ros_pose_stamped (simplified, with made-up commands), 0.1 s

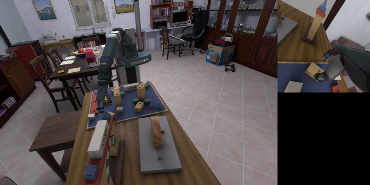R 636 -476 96, 11 9 -99, 61 -79 0, 56, tips 15 11 124, 21 82 125, 4 83 125. Base. Camera 1312 -587 589, -76 38 -53, 49 87 -9
pose: {position: {x: 0.6361, y: -0.4757, z: 0.0959}, orientation: {x: -0.943, y: -0.324, z: -0.068, w: 0.024}}
gripper: {position: 0.0562}
thumb: {thumb_x: 0.0151, thumb_y: 0.0113, thumb_z: 0.1241}
index: {index_x: 0.0211, index_y: 0.0823, index_z: 0.1253}
middle: {middle_x: 0.0042, middle_y: 0.0827, middle_z: 0.1252}
base: {forward: 0.0000, left: 0.0000, turn_left: 0.000}

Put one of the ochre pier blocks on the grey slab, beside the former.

pose: {position: {x: 0.6352, y: -0.4763, z: 0.0906}, orientation: {x: -0.943, y: -0.324, z: -0.068, w: 0.022}}
gripper: {position: 0.0564}
thumb: {thumb_x: 0.0152, thumb_y: 0.0110, thumb_z: 0.1241}
middle: {middle_x: 0.0042, middle_y: 0.0827, middle_z: 0.1255}
